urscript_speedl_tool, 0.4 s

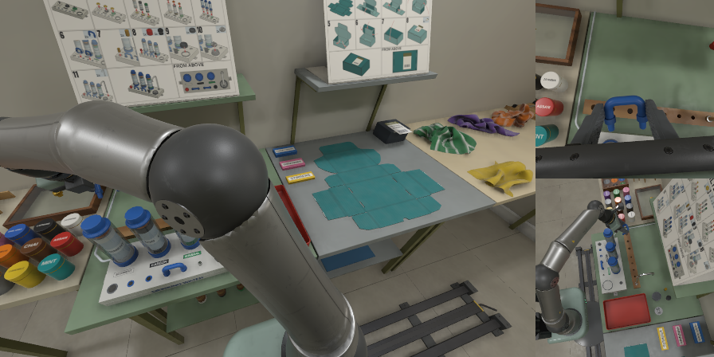R -418 364 370, -14 86 50, 89 -11 44, 53. Base. Camera 603, 0 69 73, 100 0 0

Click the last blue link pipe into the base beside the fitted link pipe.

speedl(in_tool([-0.130, 0.010, -0.198, -0.13, 1.03, 0.20]), a=5)
rq_move(154)
set_base([0.000, 0.000, 0.000])
